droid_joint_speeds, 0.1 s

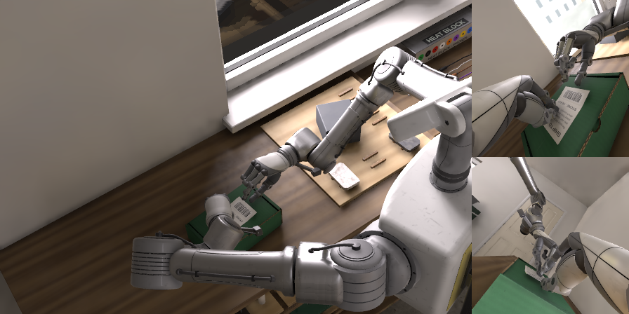R joints 59 42 -108 85 52 50 11, 590 -16 885, 14 81 -57, 9 57 82, 15, tips 15 26 135, 17 69 135, 7 47 80, -11 44 71. L joints 76 46 -123 100 -34 -34 135, 611 72 864, 25 -19 -95, -75 58 -31, 0, tips 19 -52 131, 27 -59 136, 6 -51 133, -11 -47 60. Torso joints 799. Base. Camera -226 805 2383, 47 -46 -75, -76 -65 -8

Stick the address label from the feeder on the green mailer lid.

[0.00, 0.00, 0.00, 0.00, 0.00, 0.00, 0.00, 0.90, 0.000, 0.000, 0.000, 0.000, 0.000, 0.000, 0.000, 0.000, 0.000, 0.000, 0.000, 0.000, 0.00, 0.00, 0.00, 0.00, 0.00, 0.00, 0.00, 1.00, 0.000, 0.000, 0.000, 0.000, 0.000, 0.000, 0.000, 0.000, 0.000, 0.000, 0.000, 0.000, 0.000, 0.000, 0.000, 0.00]
